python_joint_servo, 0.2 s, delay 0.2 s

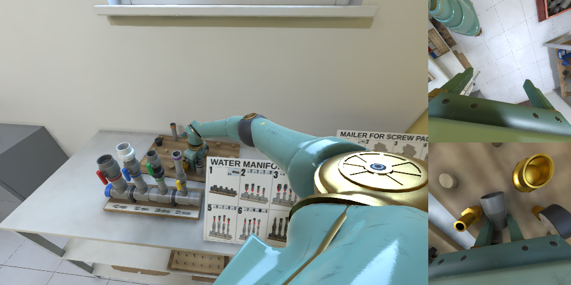R joints 71 38 -95 45 -107 69 -24, 564 -403 28, 8 2 -100, 20 -98 0, 31. L joints 125 10 63 92 7 135 15, 213 580 529, 0 0 -100, 0 100 0, 110. Torso joints 394. Base. Head -46 40. Camera 107 -61 641, 53 -55 -64, -72 -70 0
right.servo_j([1.240, 0.661, -1.663, 0.778, -1.874, 1.198, -0.412])
right.gripper.move(0.031)
left.servo_j([2.186, 0.177, 1.106, 1.608, 0.118, 2.364, 0.260])
left.gripper.move(0.110)
torso.move(0.394)
base.move(0.000, 0.000, 0.000)
head.move(-0.800, 0.698)

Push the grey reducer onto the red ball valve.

right.servo_j([1.345, 0.775, -1.695, 0.989, -1.927, 1.284, -0.336])
right.gripper.move(0.000)
